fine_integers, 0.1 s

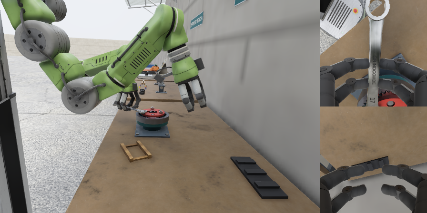R 548 -352 197, 40 -13 -91, 48 87 8, 25, tips 18 -21 131, 18 21 130, -18 20 131, -18 -20 131. L 408 51 78, 2 1 -100, 80 61 2, 11, tips 19 14 129, 18 -13 129, -18 -14 129, -18 14 130. Base. Camera 257 -848 346, 31 91 -26, 95 -31 5
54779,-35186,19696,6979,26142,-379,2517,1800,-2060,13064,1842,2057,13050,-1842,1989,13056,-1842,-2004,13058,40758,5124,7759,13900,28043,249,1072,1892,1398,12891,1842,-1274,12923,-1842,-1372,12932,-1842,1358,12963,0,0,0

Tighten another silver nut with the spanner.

54741,-35197,19716,6979,26132,-382,2527,1798,-2053,13065,1842,2121,13043,-1842,2014,13069,-1842,-2015,13041,40027,5649,7899,13881,28054,234,0,1852,65,11949,1942,950,11493,-1742,1025,11242,-1742,-945,11463,-9,-11,-3
